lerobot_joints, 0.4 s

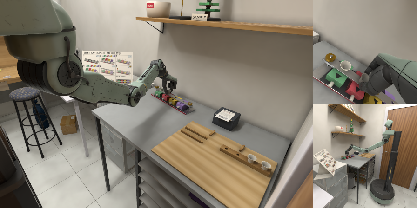R joints -20 52 55 -18 -71 27, 859 229 74, 6 -1 -100, 99 -13 6, 7, tips 20 39 149, 21 76 150, 9 54 75, -13 51 68. Torso joints 594. Base. Camera -47 -487 594, 65 59 -48, 69 -72 3
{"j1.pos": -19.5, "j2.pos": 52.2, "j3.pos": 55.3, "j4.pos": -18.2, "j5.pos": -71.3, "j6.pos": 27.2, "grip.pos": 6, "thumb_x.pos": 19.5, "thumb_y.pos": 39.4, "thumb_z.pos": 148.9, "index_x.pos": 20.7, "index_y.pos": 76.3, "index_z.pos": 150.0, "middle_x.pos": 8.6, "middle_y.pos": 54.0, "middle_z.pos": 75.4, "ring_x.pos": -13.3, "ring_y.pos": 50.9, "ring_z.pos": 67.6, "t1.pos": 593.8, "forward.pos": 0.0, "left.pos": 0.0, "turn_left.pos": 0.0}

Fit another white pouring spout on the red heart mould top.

{"j1.pos": -19.6, "j2.pos": 52.2, "j3.pos": 55.3, "j4.pos": -18.2, "j5.pos": -71.3, "j6.pos": 27.2, "grip.pos": 7, "thumb_x.pos": 19.5, "thumb_y.pos": 38.4, "thumb_z.pos": 148.9, "index_x.pos": 20.6, "index_y.pos": 77.4, "index_z.pos": 150.0, "middle_x.pos": 8.5, "middle_y.pos": 53.6, "middle_z.pos": 76.2, "ring_x.pos": -13.3, "ring_y.pos": 50.9, "ring_z.pos": 67.5, "t1.pos": 593.8, "forward.pos": 0.0, "left.pos": 0.0, "turn_left.pos": 0.0}
